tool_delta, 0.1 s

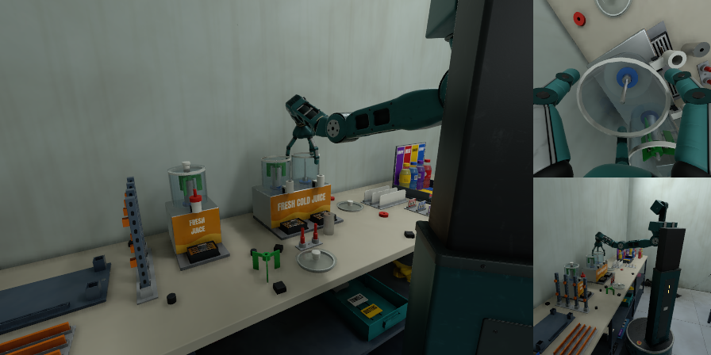R 165 187 1082, 6 99 11, -52 13 -84, 134, tips 0 -76 153, 65 38 153, -65 38 153. Base. Camera 452, -1 24 97, 100 4 0

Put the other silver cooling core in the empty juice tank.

R500499491500500500501t500500500i500500500m500501500
